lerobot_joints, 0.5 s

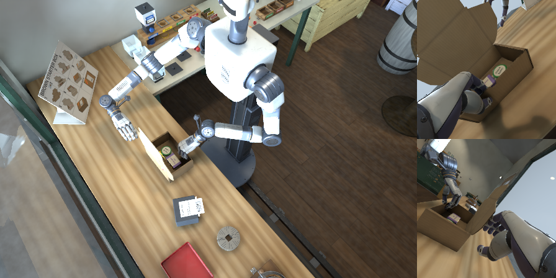R joints 37 32 -38 50 124 -83 -104, 549 -192 930, 1 62 -79, 1 79 62, 36, tips 15 21 125, 21 72 125, 4 73 125, -13 73 122, -28 75 109. L joints -11 13 -41 114 -21 -57 34, 376 21 855, 14 -4 -99, -96 25 -15, 0, tips 16 -43 123, 21 -56 124, 4 -52 125, -13 -49 121, -28 -52 109. Torso joints 845. Base. Camera 759 661 2244, -33 -39 -86, -77 63 2
{"right_j1.pos": 36.6, "right_j2.pos": 32.3, "right_j3.pos": -37.6, "right_j4.pos": 50.1, "right_j5.pos": 123.7, "right_j6.pos": -82.5, "right_j7.pos": -104.4, "right_grip.pos": 38, "right_thumb_x.pos": 15.1, "right_thumb_y.pos": 21.2, "right_thumb_z.pos": 124.6, "right_index_x.pos": 21.4, "right_index_y.pos": 72.3, "right_index_z.pos": 125.3, "right_middle_x.pos": 3.8, "right_middle_y.pos": 72.7, "right_middle_z.pos": 125.0, "right_ring_x.pos": -12.8, "right_ring_y.pos": 72.7, "right_ring_z.pos": 121.8, "right_little_x.pos": -27.7, "right_little_y.pos": 75.3, "right_little_z.pos": 109.4, "left_j1.pos": -11.3, "left_j2.pos": 13.0, "left_j3.pos": -41.1, "left_j4.pos": 113.8, "left_j5.pos": -21.1, "left_j6.pos": -57.1, "left_j7.pos": 33.9, "left_grip.pos": 0, "left_thumb_x.pos": 16.1, "left_thumb_y.pos": -42.8, "left_thumb_z.pos": 123.0, "left_index_x.pos": 20.7, "left_index_y.pos": -56.2, "left_index_z.pos": 124.5, "left_middle_x.pos": 4.3, "left_middle_y.pos": -52.2, "left_middle_z.pos": 125.1, "left_ring_x.pos": -12.8, "left_ring_y.pos": -48.9, "left_ring_z.pos": 120.9, "left_little_x.pos": -27.5, "left_little_y.pos": -52.0, "left_little_z.pos": 109.4, "t1.pos": 845.2, "forward.pos": 0.0, "left.pos": 0.0, "turn_left.pos": 0.0}

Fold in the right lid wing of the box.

{"right_j1.pos": 18.6, "right_j2.pos": 42.1, "right_j3.pos": -34.0, "right_j4.pos": 79.4, "right_j5.pos": 125.8, "right_j6.pos": -61.4, "right_j7.pos": -96.5, "right_grip.pos": 37, "right_thumb_x.pos": 15.2, "right_thumb_y.pos": 21.2, "right_thumb_z.pos": 124.7, "right_index_x.pos": 21.3, "right_index_y.pos": 72.0, "right_index_z.pos": 125.4, "right_middle_x.pos": 3.8, "right_middle_y.pos": 72.0, "right_middle_z.pos": 125.0, "right_ring_x.pos": -12.8, "right_ring_y.pos": 72.6, "right_ring_z.pos": 121.8, "right_little_x.pos": -27.7, "right_little_y.pos": 75.1, "right_little_z.pos": 109.4, "left_j1.pos": -11.4, "left_j2.pos": 13.0, "left_j3.pos": -41.0, "left_j4.pos": 113.0, "left_j5.pos": -21.0, "left_j6.pos": -56.6, "left_j7.pos": 34.1, "left_grip.pos": 0, "left_thumb_x.pos": 18.0, "left_thumb_y.pos": -69.0, "left_thumb_z.pos": 109.6, "left_index_x.pos": 20.0, "left_index_y.pos": -42.1, "left_index_z.pos": 118.4, "left_middle_x.pos": 4.8, "left_middle_y.pos": -42.3, "left_middle_z.pos": 120.4, "left_ring_x.pos": -11.8, "left_ring_y.pos": -45.3, "left_ring_z.pos": 119.3, "left_little_x.pos": -27.6, "left_little_y.pos": -52.0, "left_little_z.pos": 109.4, "t1.pos": 844.3, "forward.pos": 0.0, "left.pos": -0.1, "turn_left.pos": 0.0}
